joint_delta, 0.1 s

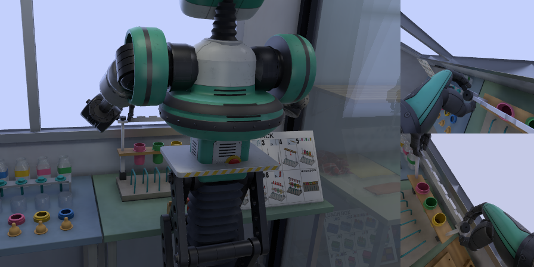R joints 51 35 -50 89 51 -66 10, 570 -127 290, 0 -1 -100, 87 49 -1, 36, tips 15 21 124, 24 72 126, 7 73 125, -10 40 65, -22 40 58. L joints 48 17 -42 82 5 -105 80, 570 171 290, 0 -2 -100, -62 -79 1, 35, tips 15 -22 125, 24 -72 125, 7 -72 125, -9 -40 64, -21 -39 59. Torso joints 440. Base. Camera -944 391 724, 89 -33 -31, -32 -94 6

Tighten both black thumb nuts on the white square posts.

R500500501498501500501491t500504500i500494500m500496500r500500501l501499502 L500498497495495497508490t500495500i500505500m500504501r500500501l500500500 B500500500
